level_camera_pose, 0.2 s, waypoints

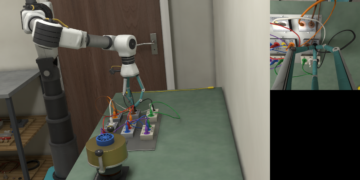R -71 600 1603, 1 100 0, 61 -1 79, 4, tips 0 -8 199, 8 5 199, -7 4 198. Base. Camera 664, -3 31 95, 99 11 0
R482650651501600500561499579004t500500500i500500500m500500500 B500500500

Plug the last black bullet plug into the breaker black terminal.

R481651651500600500561500579000t500506497i490493495m509496496
